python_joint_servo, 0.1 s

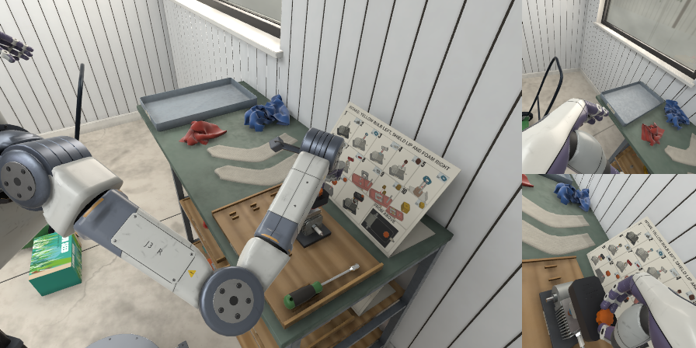R joints -22 58 47 97 66 -75 -8, 406 -629 197, 0 0 -100, 99 -16 0, 18, tips 13 30 124, 23 62 124, 7 64 126, -11 43 56, -22 42 51. L joints 47 71 -15 121 80 -73 85, 518 273 437, 25 -72 -64, -91 -41 11, 96, tips 15 12 123, 21 -106 124, 4 -106 125, -13 -107 122, -28 -104 102. Torso joints 789. Camera -219 -630 739, 75 18 -63, 23 -97 0
right.servo_j([-0.392, 1.013, 0.826, 1.700, 1.158, -1.317, -0.135])
right.gripper.move(0.018)
right.move_thumb(0.013, 0.030, 0.124)
right.move_index(0.023, 0.062, 0.124)
right.move_middle(0.007, 0.064, 0.126)
right.move_ring(-0.011, 0.043, 0.056)
right.move_little(-0.022, 0.042, 0.051)
left.servo_j([0.824, 1.237, -0.259, 2.119, 1.391, -1.275, 1.486])
left.gripper.move(0.096)
left.move_thumb(0.015, 0.012, 0.123)
left.move_index(0.021, -0.106, 0.124)
left.move_middle(0.004, -0.106, 0.125)
left.move_ring(-0.013, -0.107, 0.122)
left.move_little(-0.028, -0.104, 0.102)
torso.move(0.789)

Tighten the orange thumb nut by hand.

right.servo_j([-0.391, 1.013, 0.826, 1.698, 1.156, -1.315, -0.133])
right.gripper.move(0.003)
right.move_thumb(0.021, 0.056, 0.114)
right.move_index(0.022, 0.053, 0.121)
right.move_middle(0.005, 0.047, 0.118)
left.servo_j([0.826, 1.235, -0.261, 2.120, 1.390, -1.277, 1.488])
